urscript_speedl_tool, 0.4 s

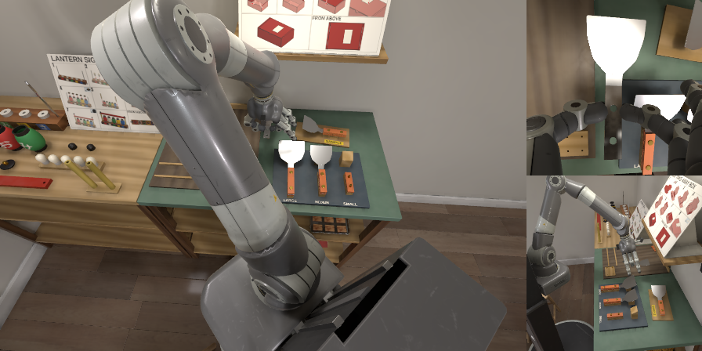R 17 629 633, 9 97 21, 99 -7 -10, 14, tips 0 -20 158, 30 94 176, 0 17 161, -30 97 176. Base. Head -40 56. Camera 771, 0 83 56, 100 0 0

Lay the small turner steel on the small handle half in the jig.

speedl(in_tool([-0.071, 0.199, -0.001, 0.00, -0.03, -0.02]), a=5)
rq_move(255)
set_thumb([0.000, 0.000, 0.000])
set_index([0.000, 0.000, 0.000])
set_middle([0.000, 0.000, 0.000])
set_ring([0.000, 0.000, 0.000])
set_base([0.000, 0.000, 0.000])
set_head([0.00, 0.00])
